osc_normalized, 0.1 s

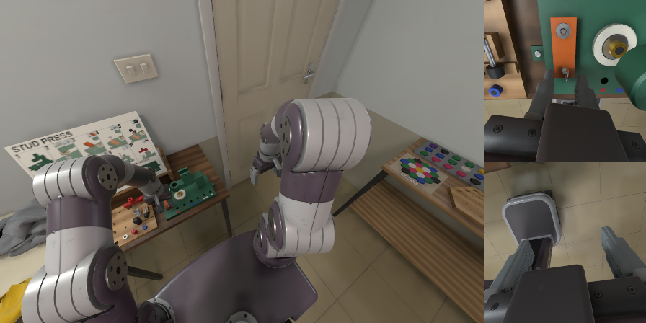R 276 -309 195, 0 0 -100, 0 -100 0, 94. L 456 90 40, 0 -1 -100, -20 -98 0, 30. Base. Camera 7 -40 734, 54 -33 -77, -52 -86 0

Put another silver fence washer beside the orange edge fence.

[0.000, 0.000, 0.000, 0.000, 0.000, 0.000, -1.00, 0.006, -0.007, -0.008, 0.000, 0.001, -0.014, 0.42, 0.000, 0.000, 0.000]
